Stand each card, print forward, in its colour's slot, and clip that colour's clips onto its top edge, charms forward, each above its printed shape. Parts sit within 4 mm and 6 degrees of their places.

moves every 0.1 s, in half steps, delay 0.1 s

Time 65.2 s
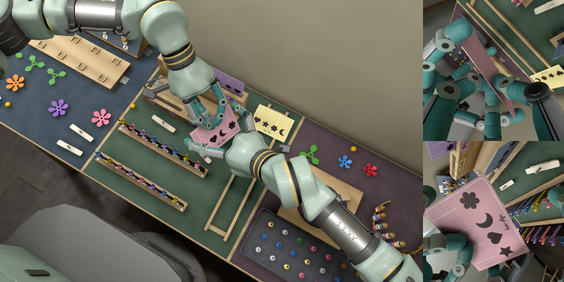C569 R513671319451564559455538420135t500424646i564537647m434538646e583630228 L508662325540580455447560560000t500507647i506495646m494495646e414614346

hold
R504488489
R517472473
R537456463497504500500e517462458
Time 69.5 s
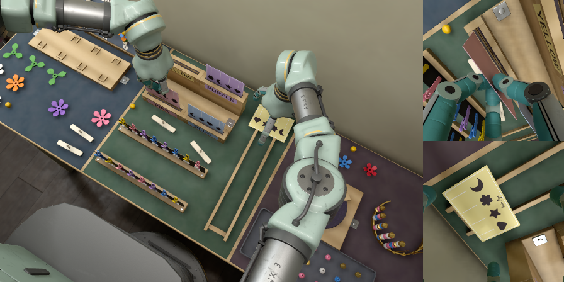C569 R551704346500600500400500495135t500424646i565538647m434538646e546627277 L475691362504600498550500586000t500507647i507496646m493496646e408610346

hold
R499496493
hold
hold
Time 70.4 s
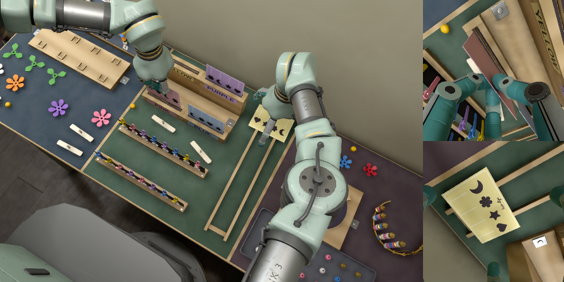C569 R551705346500600500400500495135t500424646i565538647m434538646e546628277 L476691362505600499550498586000t500507647i507496646m493496646e407610346

R498560494 L499512496
R498546494 L500514497
R499528493 L499512496
L499510498
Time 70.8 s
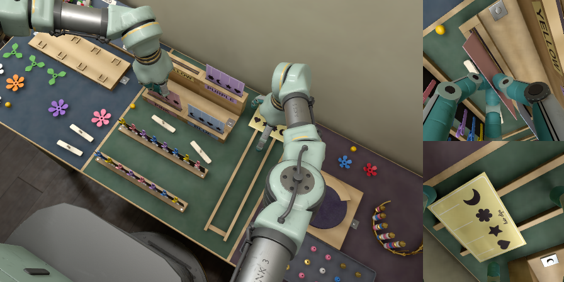C569 R551714346499600500400499495135t500424646i565538647m434538646e540635278 L476693362508600501550495586000t500507647i507496646m493496646e406611346

L496504498
L493502501
Rt500501500 L493500501
L494502499501500502500
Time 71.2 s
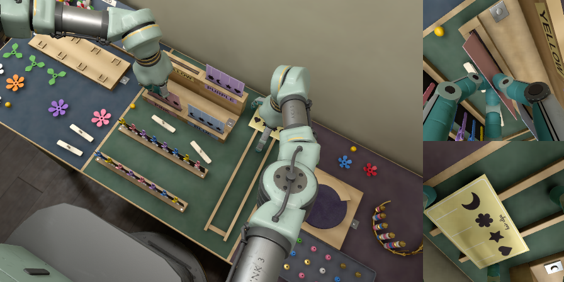C569 R551717346500600500400500495135t500424646i565538647m434538646e539637279 L475695362508600501550495586000t500507647i507496646m493496646e406612346

L500504497503498503500
L503506495504498505500
L505508493504500505500
L505508493505500506500
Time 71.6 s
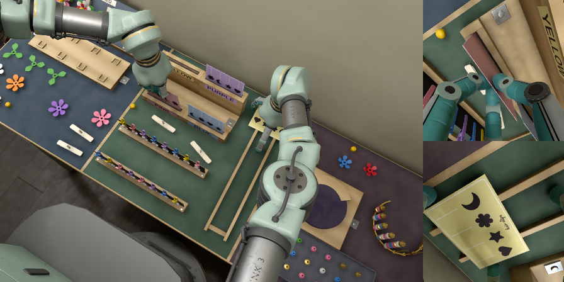C569 R551717346500600500400500495135t500424646i565538647m434538646e539637279 L475696362507600502550495587000t500507647i507495646m493496646e406613346

Rt500501501 L505508493
L506506495
Rm500499501 L505504496
hold
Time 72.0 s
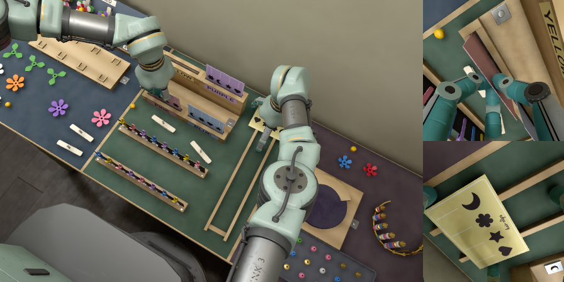C569 R551717346500600500400500495135t500424647i565538647m434538646e539637279 L476698362504600504550495587000t500507647i507496646m493496646e409613346

hold
Rm501500500
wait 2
Rt500505500i496497500m504498500 Lt500493496i497505498m502504498
Lt500500499i499500500m501500500
Ri496497500m504497500 Lt500502500i501499500m499499500
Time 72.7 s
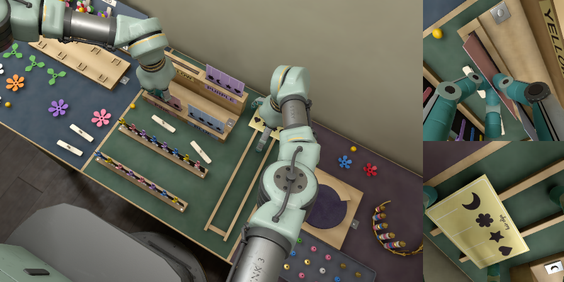C569 R552717346500600500400500495133t500425647i564537647m435538647e539637279 L476698362504600504550495587000t500507647i507495646m493495646e409613346

Rt500503500i496498500m504497500 Lt500503500i503499500m497499500
Rt500499500i498500500m502499500 Lt500503500i504498500m496498500
Rt500503501i495498501m505497502 Lt500508500i508496500m492496500
Ri496498501 Lt500515499i514493500m486493500
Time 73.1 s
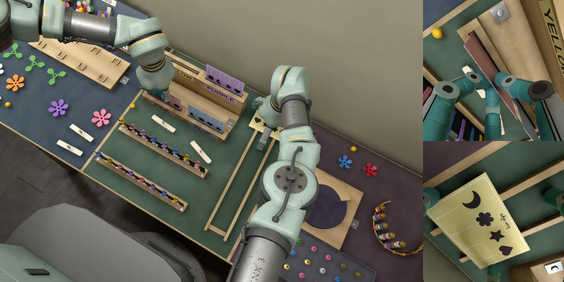C569 R552717346500600500400500495126t500428647i560534646m438536646e539637279 L476698362504600504550495587004t500510648i508494647m492494646e409613346

Rt500505501i495497501m506496502 Lt500520499i518491500m482491500
Ri497498501m506496501 Lt500515499i513493500m487493500
Lt500508500
Ri498498500m505495501 Lt500502500
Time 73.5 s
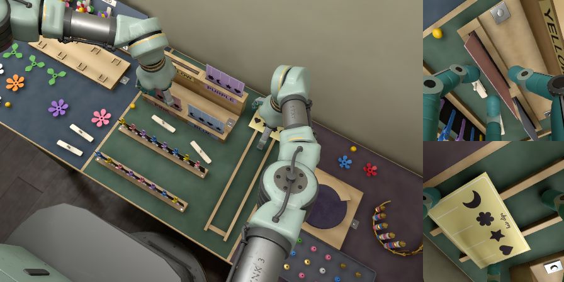C569 R551717346500600500400500495124t500428647i558533647m438536647e539636279 L476698362504600504550495587037t500527647i523487647m477487646e409613346

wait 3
Ri500499500m503494501
hold
L500482497
L500456497
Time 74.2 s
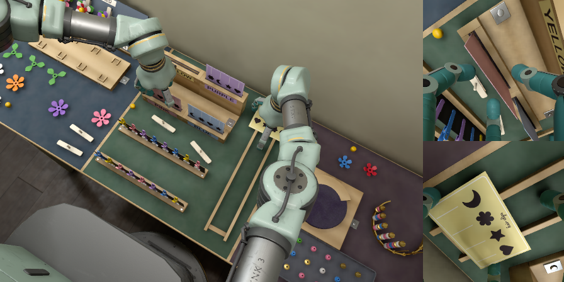C569 R551717346499600500400499495122t500428647i557532647m439536647e539636279 L476698362504600504550495587047t500532647i527484647m473484646e409613346

L505432491496494501500
L515420480487482500500
R499488493 L524424470482470499500
R499470493502498499500 L531434462476462499500
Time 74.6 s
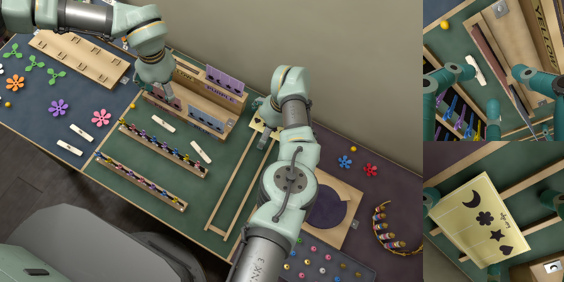C569 R551717346499600500400499495122t500428647i557532647m439536647e539636279 L477689360504600500545498589047t500532647i527484647m473484646e409609346

R499442493507492499500i497499501m504495501 L534444459476458499500
R499410493513486500500 L534450459474458500500
R497386490520478502500 L533450458476458499500
R493374488524472504500 L533450458473456499500
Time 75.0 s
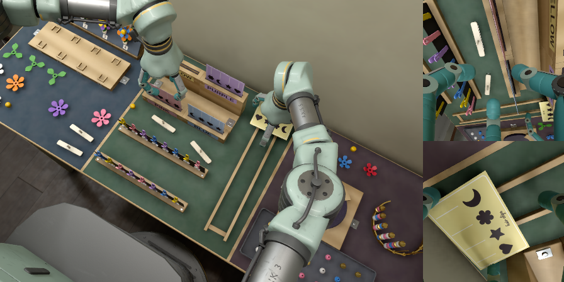C569 R551708346500600504400500491121t500428647i555531648m439535647e547631275 L483680354506599488524511597047t500532647i527484647m473484646e412606346

R485380481528466503500 L533450458475456497500e519492498
R473396476529464504500 L533452458473456499500e519496498
R463418471531462503500 L534452459475456497500
R458436467531462506500 L534452459473456499500
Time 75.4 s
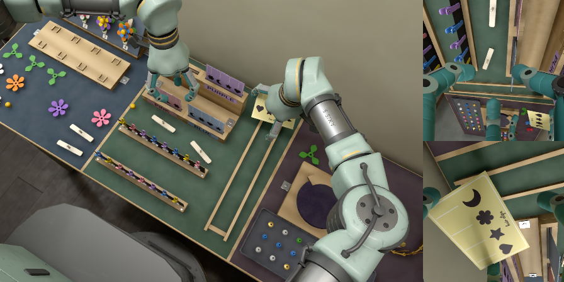C569 R549689343496598519404501472120t500428647i554531648m439535647e562619265 L489672347512596476499525597047t500532647i527484647m473484646e413604346

R454452463531462503500 L531452459473456499500
R450460461531462503500 L531450459473458499500
R446468459531462503500 L530452458473458499500
R445474457532462505500 L532452456475456497500
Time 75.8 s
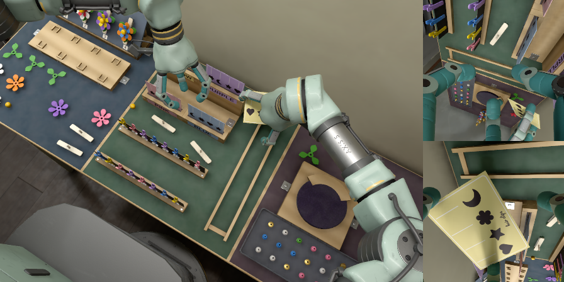C569 R541682338488593534412506453120t500428647i554531648m439535647e572617253 L495664341520592465476539589047t500532647i527484647m473484646e414604346

R443476459532462505500 L533452458475456497500
R442480457531462503500 L531452459475456497500
R442478457531462503500 L528456462476460499500
R442480457529462504500e521518452 L522464467479466499500
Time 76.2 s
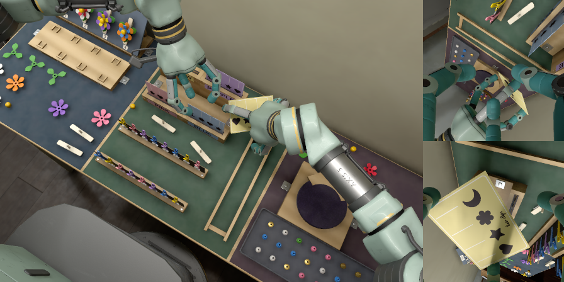C569 R532678332478586547424515437120t500428647i554531648m439535647e578620243 L501656334531586459456551574047t500532647i527484647m473484646e413605346

R443478459531464506500 L517472476486476499500
R443478459532462505500 L509484485
R443480459531464503500
R443480459531462503500
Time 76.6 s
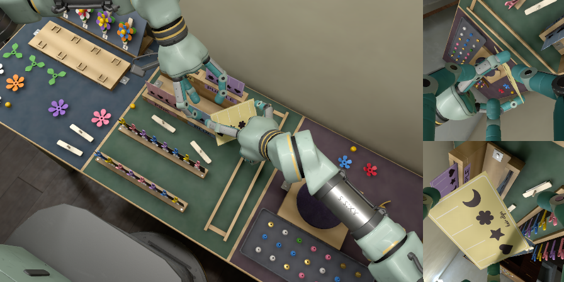C569 R522674325465576555438525426120t500428647i554531648m439535647e582623235 L504652330537582457447557563047t500532647i527484647m473484646e412606346

R449482462528466503500
R456484468524472504500
R468488477517480502500
R481492487
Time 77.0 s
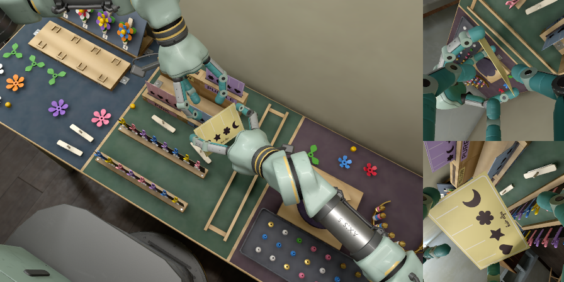C569 R514671320453566558452536420120t500428647i554531648m439535647e583627229 L504652330537582456448557563047t500532647i527484647m473484646e412606346

hold
hold
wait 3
R496500501
R497500503 L496498498
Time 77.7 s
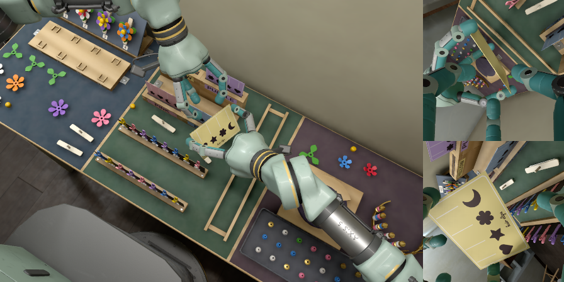C569 R513671319451565558454538420120t500428647i554531648m439535647e584628228 L504652330537582456448557563047t500532647i527484647m473484646e412606346

hold
L496498498
hold
hold
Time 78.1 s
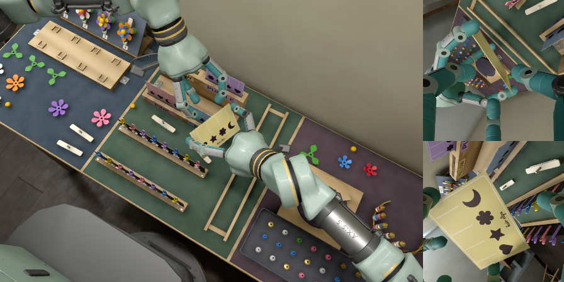C569 R513671319451565558454538420120t500428647i554531648m439535647e583628228 L504652330537582457448557563047t500532647i527484647m473484646e412606346

L504510492496498498500t500495500i496503500m504502500
L509524485493496498500
L515540477493496498500t500495500i496503500m504502500
L518544475t500495500i495502500m504502500
L518542475t500495500i495502500m504502500
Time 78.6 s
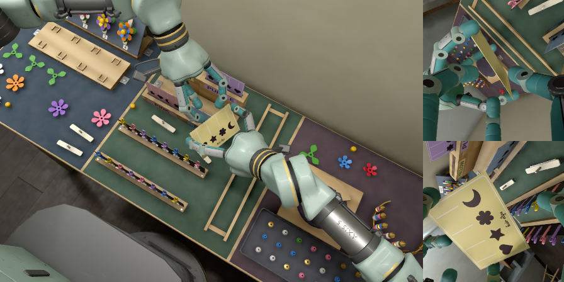C569 R513671319451565558454538420120t500428647i554531648m439535647e583628228 L505655329538581455447559561038t500527647i524487647m476486646e412609346

L515534477499500498500t500495500i495502500m504502500
L509522482t500495500i495503500m504503500
L502510490t500495500i495503500m504503500
Lt500495500i495503500m504503500
